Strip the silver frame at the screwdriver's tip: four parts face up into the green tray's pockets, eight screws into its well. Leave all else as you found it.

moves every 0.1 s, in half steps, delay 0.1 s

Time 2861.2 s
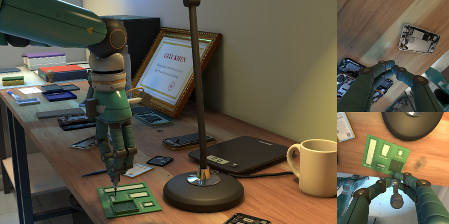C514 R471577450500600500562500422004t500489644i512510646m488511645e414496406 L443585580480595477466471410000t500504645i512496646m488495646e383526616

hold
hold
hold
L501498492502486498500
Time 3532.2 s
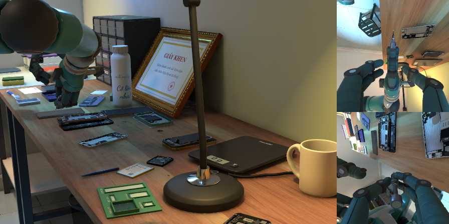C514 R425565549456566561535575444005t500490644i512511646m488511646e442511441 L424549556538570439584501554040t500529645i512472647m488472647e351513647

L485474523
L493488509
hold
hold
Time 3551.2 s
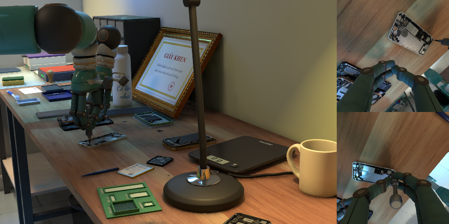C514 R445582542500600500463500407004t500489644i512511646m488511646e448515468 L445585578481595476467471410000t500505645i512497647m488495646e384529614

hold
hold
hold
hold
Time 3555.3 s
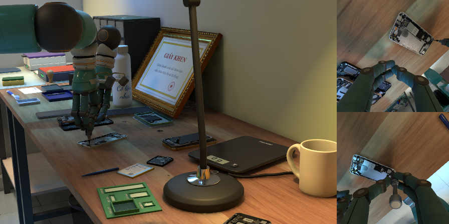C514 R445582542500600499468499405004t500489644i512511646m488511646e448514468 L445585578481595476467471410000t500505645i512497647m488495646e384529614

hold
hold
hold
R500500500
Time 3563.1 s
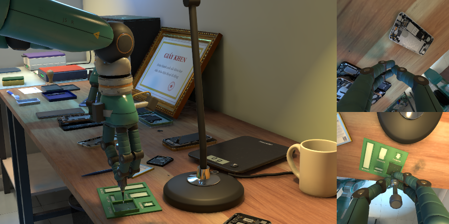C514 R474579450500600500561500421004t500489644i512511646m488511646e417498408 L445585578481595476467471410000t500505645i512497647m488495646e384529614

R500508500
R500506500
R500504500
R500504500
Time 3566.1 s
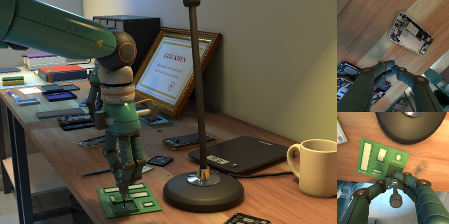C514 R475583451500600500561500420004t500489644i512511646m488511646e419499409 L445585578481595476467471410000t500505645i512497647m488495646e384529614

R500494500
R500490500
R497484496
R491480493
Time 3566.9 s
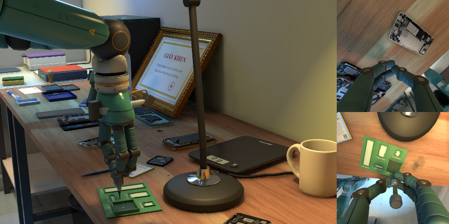C514 R472576448500600500561500420004t500489644i512511646m488511646e413495406 L445585578481595476467471410000t500505645i512497647m488495646e384529614

R484500488
hold
R500500500
hold
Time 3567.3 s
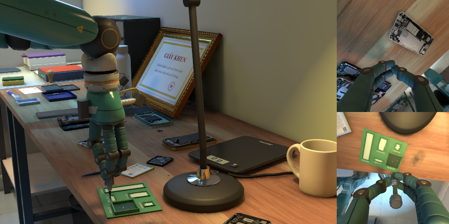C514 R469576446500600500561500421004t500489644i512511646m488511646e411494405 L445585578481595476467471410000t500505645i512497647m488495646e384529614

R500498502 L499500504
R496484513 L497498517
R493472532 L493496532
R483478559 L492496536
R476492587500502500500 L493496530
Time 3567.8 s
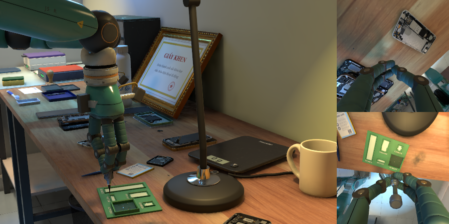C514 R468573449500600500561500420004t500489644i512511646m488511646e412494405 L444584582481595476467471410000t500505645i512497647m488495646e383528616

R474500600 L496498515
R474500602e549516539
R474500602
R474498602500500500500
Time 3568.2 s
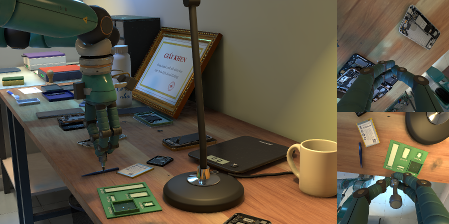C514 R462572471500600500560500420004t500489644i512511646m488511646e422498413 L443584585480595476467471410000t500505645i512497647m488495646e382528618

R472502600
R472502600
R472500602e552516569
R472500602500502500500e551514575
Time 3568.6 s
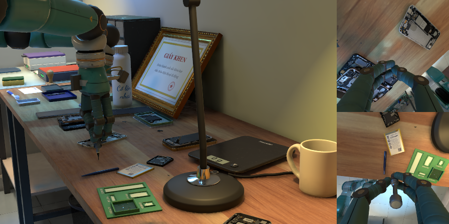C514 R456572493500600500560500420004t500489644i512511646m488511646e434502426 L443584585481595476467471410000t500505645i512497647m488495646e382528618

R472500602e548514583 L500500502
R474500602
R474500600
R472498600
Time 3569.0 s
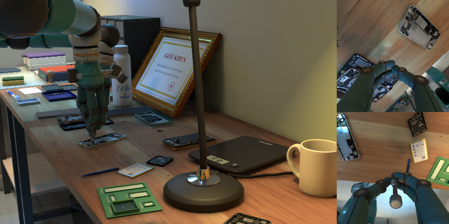C514 R451573515500600499559499419004t500489644i512511646m488511646e443506444 L443584586480595476467471410000t500505645i512497647m488495646e382528618

R472500600
R474500600e518508596
R475500595500502500500e511504591
R476502587e504504588
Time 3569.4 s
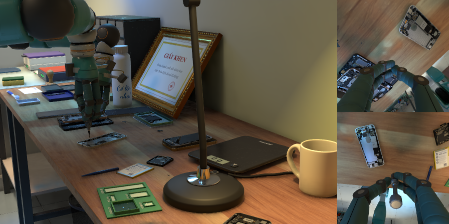C514 R445572536500600499559499419004t500489644i512511646m488511646e447508465 L443583586481595476467471410000t500505645i512497647m488495646e382528618

R482518562
R490528538
R495538517
R499532506
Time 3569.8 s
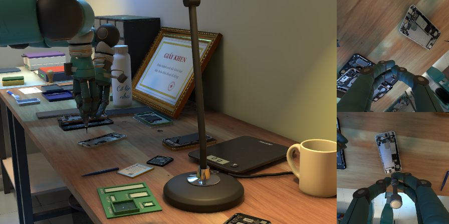C514 R441576547500600499558499419004t500489644i512511646m488511646e447510474 L443584586481595476467471410000t500505645i512497647m488495646e382528618

R500520500
hold
hold
hold
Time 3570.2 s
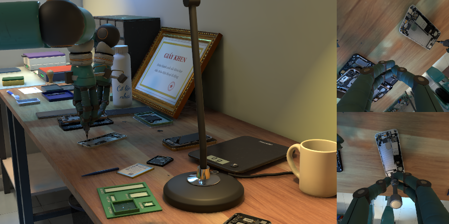C514 R441580548500600499558500419004t500489644i512511646m488511646e447513475 L443584586481595476467471410000t500505645i512497647m488495646e382528618

R500504500
R500508502
R498510502
R498508500
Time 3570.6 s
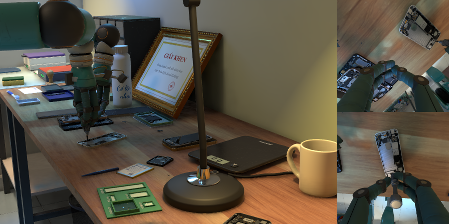C514 R441582549500600500558500419004t500489644i512511646m488511646e447513475 L443584586481595476467471410000t500505645i512497647m488495646e382528618

R500506498
R500504500
R500504500
R500504500
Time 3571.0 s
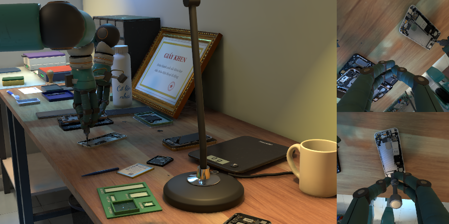C514 R441582549500600500558500419004t500489644i512511646m488511646e447514475 L443584586481595476467471410000t500505645i512497647m488495646e382528618

hold
hold
R500500500
R500496500
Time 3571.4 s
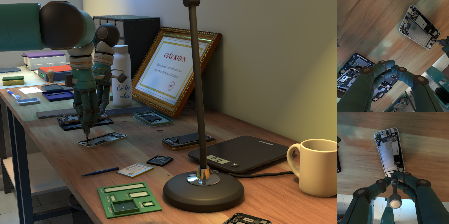C514 R441582548500600500558500419004t500489644i512511646m488511646e447514475 L443584586481595476467471410000t500505645i512497647m488495646e382528618

R500496500t500519491m500481491
hold
R500500500
R500502500
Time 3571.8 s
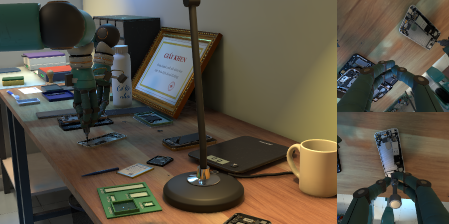C514 R441582548500600500558500419005t500489645i512510646m488511646e447514475 L443584586481595476467471410000t500505645i512497647m488495646e382528618

R500504500
R500504500
R500504500
hold
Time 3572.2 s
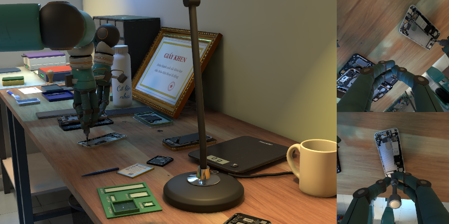C514 R441582549500600500558500419005t500489645i512510646m488511646e447514475 L443584586481595476467471410000t500505645i512497647m488495646e382528618

R500504500
hold
hold
hold
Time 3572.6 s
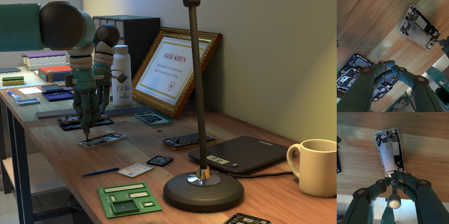C514 R441583549500600500558500419005t500489645i512510646m488511646e447514475 L443584586481595476467471410000t500505645i512497647m488495646e382528618

hold
hold
hold
hold
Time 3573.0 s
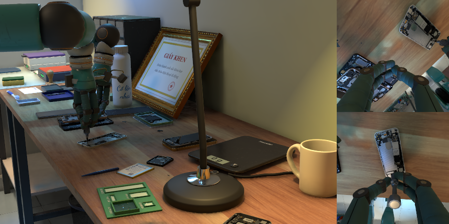C514 R441582549500600500558500419005t500489645i512510646m488511646e447514475 L443584586481595476467471410000t500505645i512497647m488495646e382528618

hold
hold
hold
hold
hold
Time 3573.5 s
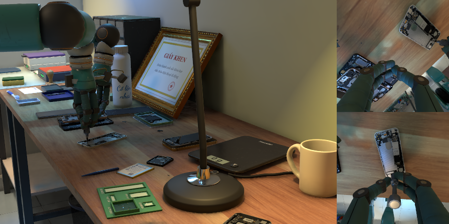C514 R441582549500600500558500419005t500489645i512510646m488511646e447514475 L443584586481595476467471410000t500505645i512497647m488495646e382528618

R500500498
R500496498
R500496500
hold
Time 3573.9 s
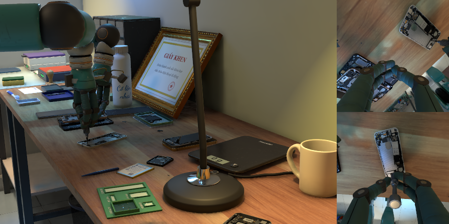C514 R441582548500600499558500419005t500489645i512510646m488511646e447514475 L443584586481595476467471410000t500505645i512497647m488495646e382528618

R500500502
R500502500
R500504500
R500504500
R500504500
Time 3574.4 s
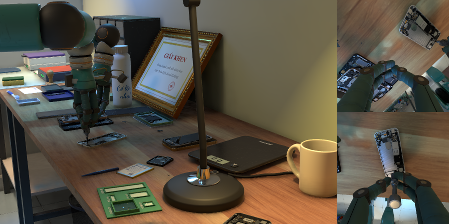C514 R441582549500600500558500419005t500489645i512510646m488511646e447514475 L443584586481595476467471410000t500505645i512497647m488495646e382528618

R500506500
hold
hold
hold
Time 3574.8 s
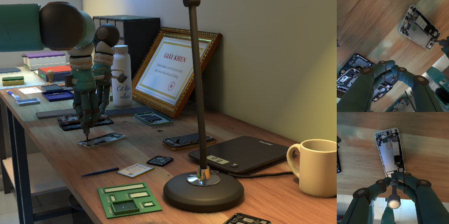C514 R441583549500600500558500419005t500489645i512510646m488511646e447514475 L443584586481595476467471410000t500505645i512497647m488495646e382528618

hold
hold
hold
hold
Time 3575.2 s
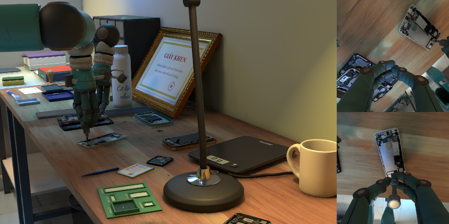C514 R441583549500600500558500419005t500489645i512510646m488511646e447514475 L443584586481595476467471410000t500505645i512497647m488495646e382528618

hold
hold
hold
hold
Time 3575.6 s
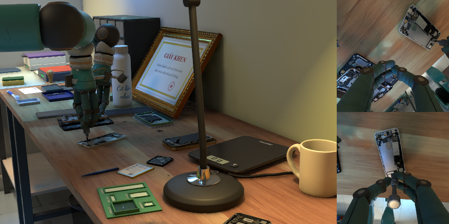C514 R441583549500600500558500419005t500489645i512510646m488511646e447514475 L443584586481595476467471410000t500505645i512497647m488495646e382528618

hold
R500500498
R500496500
R500496500
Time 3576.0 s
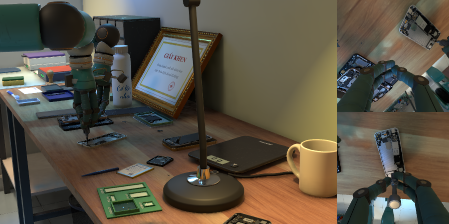C514 R441582548500600499558500419005t500489645i512510646m488511646e447514475 L443584586481595476467471410000t500505645i512497647m488495646e382528618

hold
Rt500520489i500484493
R500502500
R500504500
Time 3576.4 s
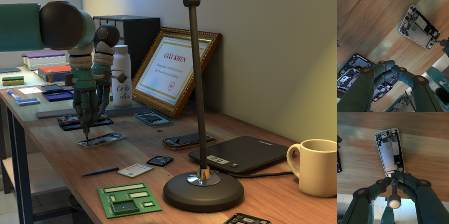C514 R441582549500600500558500419005t500489645i512510646m488511646e447514475 L443584586481595476467471410000t500505645i512497647m488495646e382528618

R500506500
hold
R500504500
hold
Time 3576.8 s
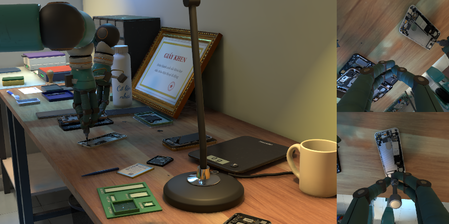C514 R441582549500600500558500419004t500489645i512511646m488511646e447514475 L443584586481595476467471410000t500505645i512497647m488495646e382528618

hold
hold
hold
hold
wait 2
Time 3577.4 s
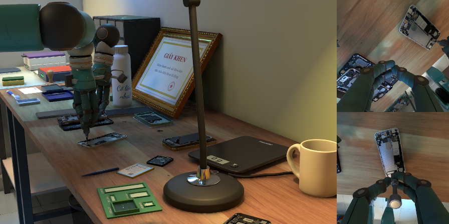C514 R441582549500600500558500419004t500489644i512511646m488511646e447514475 L443584586481595476467471410000t500505645i512497647m488495646e382528618

hold
hold
hold
hold
hold
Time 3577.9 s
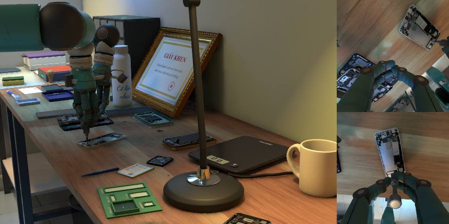C514 R441582549500600500558500419004t500489644i512511646m488511646e447514475 L443584586481595476467471410000t500505645i512497647m488495646e382528618

R498504500500470500500
R498504498500438500500e500496502
R498504498500416500500
R499504496500404502500
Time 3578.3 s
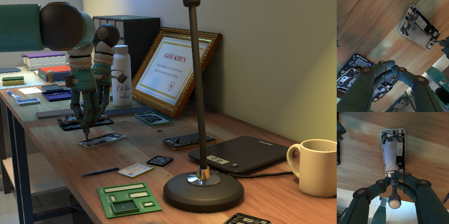C514 R441583549500600500579500439004t500489644i512511646m488511646e447514475 L443584586481595476467471410000t500505645i512497647m488495646e382528618

R499504496500396502500
R499504496500394500500e500498500
R499504496500394500500
R499504496498396500500 L500500500
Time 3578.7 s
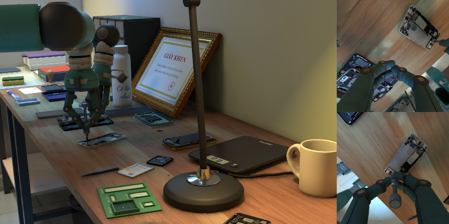C514 R441582548500600500600500509004t500489644i512511646m488511646e447514474 L443584586481595476467471410000t500505645i512497647m488495646e382528618

R501504496498396500500
R502504498500402500500e500498500
R502504498500438502500
R500504498500476502500
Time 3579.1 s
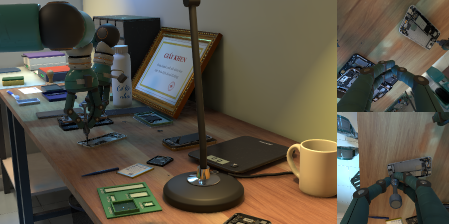C514 R441582547500600500570500572004t500489644i512511646m488511646e448513474 L443584585481595476467471410000t500505645i512497647m488495646e382528618

hold
hold
hold
hold
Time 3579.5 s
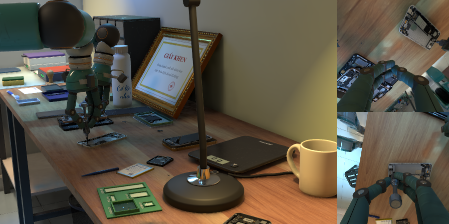C514 R441582547500600500566500575004t500489644i512511646m488511646e448513474 L443584586481595476467471410000t500505645i512497647m488495646e382528618

hold
hold
hold
hold
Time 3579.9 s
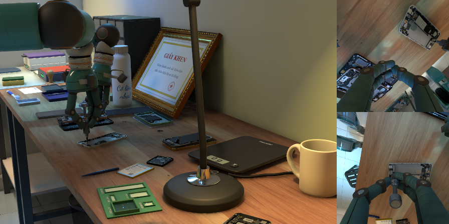C514 R441582547500600500566500575004t500489644i512511646m488511646e448513474 L443584586481595476467471410000t500505645i512497647m488495646e382528618

hold
hold
hold
hold
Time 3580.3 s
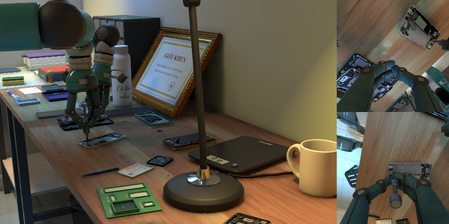C514 R441582547500600500566500575004t500489644i512511646m488511646e448513474 L443584586481595476467471410000t500505645i512497647m488495646e382528618

R500504500498470500500
R502504500498438500500
R502504498500416500500
R502504498500402500500e500498498
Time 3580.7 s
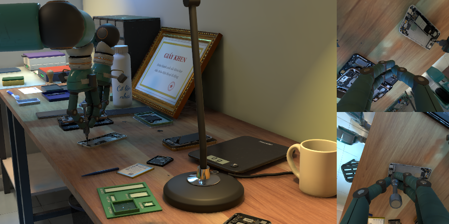C514 R441582547500600500549500587004t500489644i512511646m488511646e447514474 L443584586481595476467471410000t500505645i512497647m488495646e382528618

R504504499500396500500
R504504499498396500500
R502504500498396500500
R502504502500394500500e500498502
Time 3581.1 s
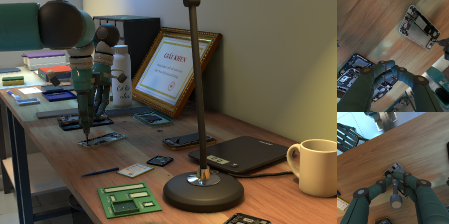C514 R442582547500600500478500598004t500489644i512511646m488511646e447514473 L443584586481595476467471410000t500505645i512497647m488495646e382528618

R502504502500394502500
R502504500498402500500
R502504500498438500500
R500504500500476500500
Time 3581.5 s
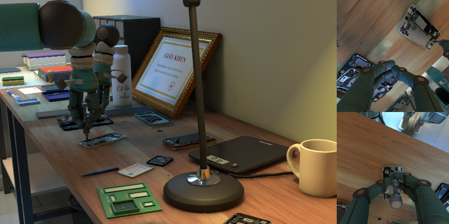C514 R442582547500600500414500552004t500489644i512511646m488511646e448514474 L443584585481595476467471410000t500505645i512497647m488495646e382528618

hold
hold
hold
hold
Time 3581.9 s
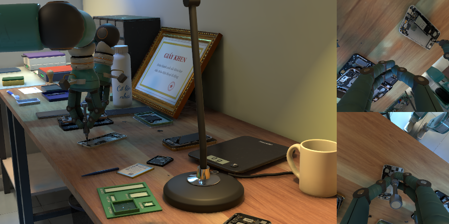C514 R442582547500600500412500548004t500489644i512511646m488511646e448514474 L443584586481595476467471410000t500505645i512497647m488495646e382528618

hold
hold
hold
hold
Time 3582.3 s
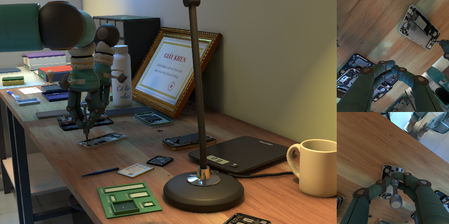C514 R442582547500600500412500548004t500489644i512511646m488511646e448514474 L443584586481595476467471410000t500505645i512497647m488495646e382528618

hold
hold
hold
hold
R500504500498470500500
